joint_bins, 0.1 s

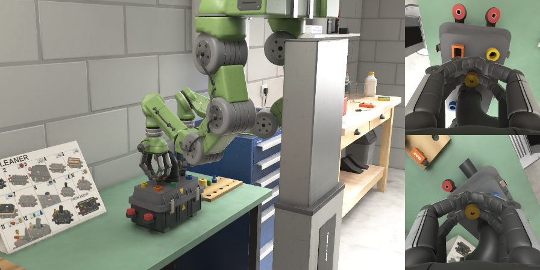R joints -15 -29 66 72 126 140 -2, 420 -106 966, 0 0 -100, -80 60 0, 0, tips 19 -8 141, 18 3 140, -18 17 146, -18 -17 146. L joints -21 -17 53 76 122 146 -34, 430 65 965, -1 -1 -100, 100 7 -1, 0, tips 18 7 141, 18 -2 139, -18 -18 146, -18 16 146. Torso joints 828. Base. Camera -584 1255 1480, 55 -80 -23, -82 -57 1

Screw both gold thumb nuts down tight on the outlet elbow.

128 128 128 128 128 128 128 49 128 122 129 128 137 131 128 137 130 128 119 130 128 128 128 128 128 128 128 30 128 142 133 128 110 135 128 110 135 128 146 135 128 128 128 128
